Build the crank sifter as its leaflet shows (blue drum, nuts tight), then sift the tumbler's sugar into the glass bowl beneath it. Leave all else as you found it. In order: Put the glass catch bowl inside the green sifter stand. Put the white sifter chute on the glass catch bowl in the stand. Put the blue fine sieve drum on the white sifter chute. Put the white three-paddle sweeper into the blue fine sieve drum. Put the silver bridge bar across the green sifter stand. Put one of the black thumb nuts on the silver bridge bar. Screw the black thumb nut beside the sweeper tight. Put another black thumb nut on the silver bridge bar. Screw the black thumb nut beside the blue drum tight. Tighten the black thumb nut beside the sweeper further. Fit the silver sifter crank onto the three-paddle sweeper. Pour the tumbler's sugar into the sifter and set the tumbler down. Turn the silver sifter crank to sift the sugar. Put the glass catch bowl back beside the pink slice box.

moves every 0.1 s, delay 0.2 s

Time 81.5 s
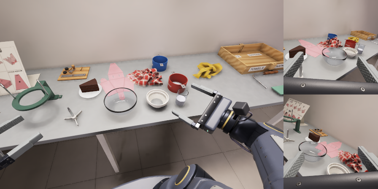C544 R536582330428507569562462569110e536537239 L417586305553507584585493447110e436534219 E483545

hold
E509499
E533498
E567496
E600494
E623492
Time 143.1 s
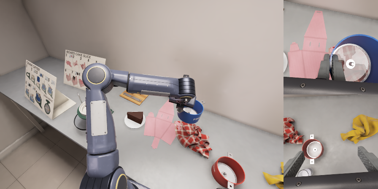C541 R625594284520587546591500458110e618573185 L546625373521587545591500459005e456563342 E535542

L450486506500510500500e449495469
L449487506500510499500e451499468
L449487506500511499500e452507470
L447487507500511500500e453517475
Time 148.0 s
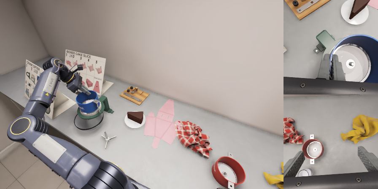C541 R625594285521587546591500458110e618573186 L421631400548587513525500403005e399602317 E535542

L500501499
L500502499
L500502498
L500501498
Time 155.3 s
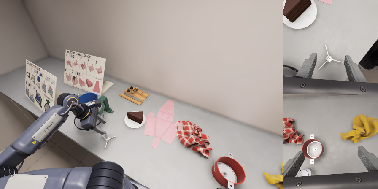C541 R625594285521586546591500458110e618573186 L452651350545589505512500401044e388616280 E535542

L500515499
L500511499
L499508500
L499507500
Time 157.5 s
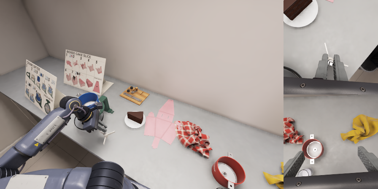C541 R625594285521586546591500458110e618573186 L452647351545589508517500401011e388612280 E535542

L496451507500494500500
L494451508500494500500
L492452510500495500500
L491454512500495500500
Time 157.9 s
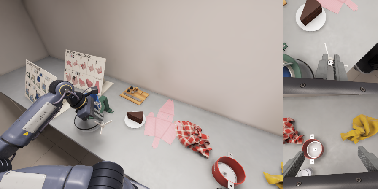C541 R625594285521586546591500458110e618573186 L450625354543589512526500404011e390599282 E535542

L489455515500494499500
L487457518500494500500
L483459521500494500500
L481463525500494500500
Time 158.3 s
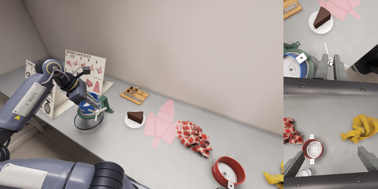C541 R625594285521586546591500458110e618573186 L445605361543589515534500406011e394588287 E535542

L478469529501494500500
L475476533501494500500
L473490535500493500500
L472505537500493501500
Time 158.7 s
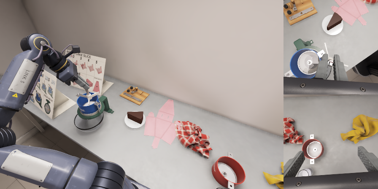C541 R625594285521586546591500458110e618573186 L435591373542589519542499409011e399580296 E535542

L476522530501494501500
L483536521501494501500
L490534511501495500500
L497517503
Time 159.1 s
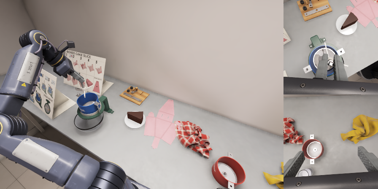C541 R625594285521586546591500458110e618573186 L425599386539589523551500414011e399583303 E535542

hold
hold
hold
L500519499499500501500
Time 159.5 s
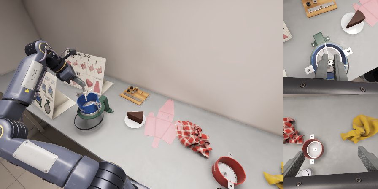C541 R625594285521586546591500458110e618573186 L425604387539589524552500415011e398586303 E535542

L500538499
L499540499
L499532499
L500521499
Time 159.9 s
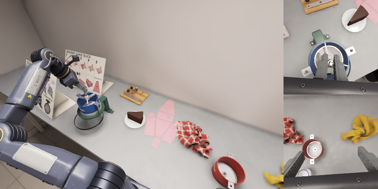C541 R625594285521587546591500458110e618573186 L425616387538590523553500415011e395591301 E535542

L500512499
L500504499
hold
hold
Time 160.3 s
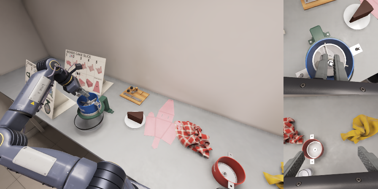C541 R625594285521586546591500458110e618573186 L424623387538590523552500415011e394595300 E535542

hold
L501500499
L501501499501500500500
L501503498
L500504498
L500505499
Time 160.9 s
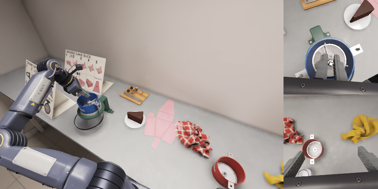C541 R625594285521586546591500458110e618573186 L425624387538589524553500415011e394595299 E535542

L500505499
L500505499
L500505499
L500505499
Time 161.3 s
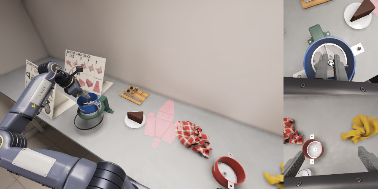C541 R625594285521586546591500458110e618573186 L425626387538589524552500415011e393597299 E535542

L500504499
L500504499
L501505499
hold
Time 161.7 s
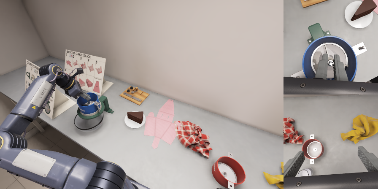C541 R625594285521586546591500458110e618573186 L425629387538589524552500415011e393598299 E535542

L500499499
hold
hold
hold
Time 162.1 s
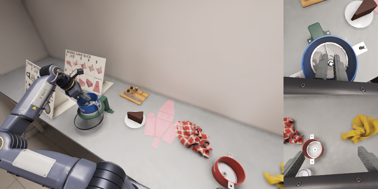C541 R625594285521586546591500458110e618573186 L425629387538589524553500415011e393598299 E535542

hold
hold
L501499499500500500515
hold
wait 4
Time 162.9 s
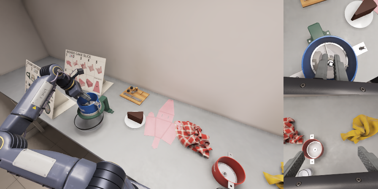C541 R625594285521586546591500458110e618573186 L425629387538589524552500415025e393598299 E535542

L500497499
L500483499
L499467499500500500535
L495460497
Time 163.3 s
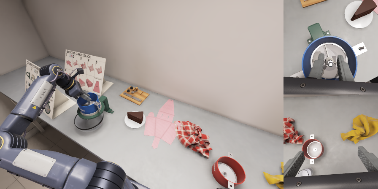C541 R625594285521586546591500458110e618573186 L425626387538589524553500415026e393597299 E535542

L491461494500500500540
L486462491500500500540
L485467490500500500540
L490479494500500500530
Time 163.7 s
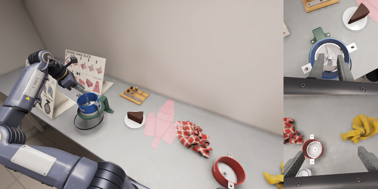C541 R625594285521586546591500458110e618573186 L421609385538589524552500415040e396588300 E535542

L497493498
hold
hold
hold
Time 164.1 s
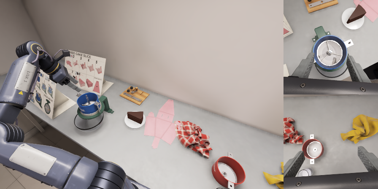C541 R625594285521586546591500458110e618573186 L418604384538589524552500415070e397586300 E535542

hold
B498502501
B494506503
B487513505
B479520508
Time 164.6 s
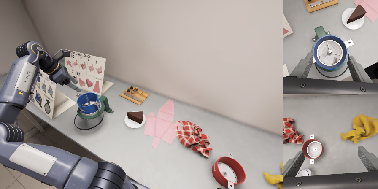C541 R625594285521587546591500458110e617573186 L418604384538589524552500415070e396586299 E535542

B472526511
B467531514
B461536516
B456540518
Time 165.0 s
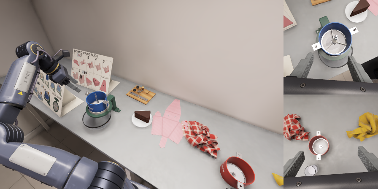C541 R625594284521586546591500458110e616573186 L418604383538589524553500415070e393586298 E535542

B454542519
B451545520
B450547520
B449547520
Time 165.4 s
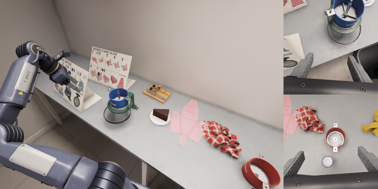C541 R625594284521587546591500458110e615573186 L418604384538589524553500415070e393586298 E535542

B450546520
B452544520
B455542519
B459538517
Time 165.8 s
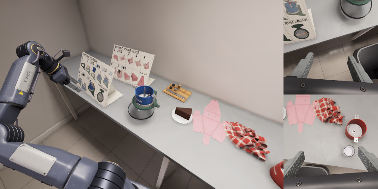C541 R625594285521586546591500458110e616573186 L418604384538589524552500415070e394586298 E535542

B465533514
B471528512
B477522509
B484515507
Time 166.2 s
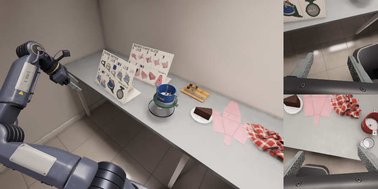C541 R626593285521586546591500458110e617573186 L419604384538589524552500415070e396586299 E535542

B491508504
B499504502
B507504502
B515509505
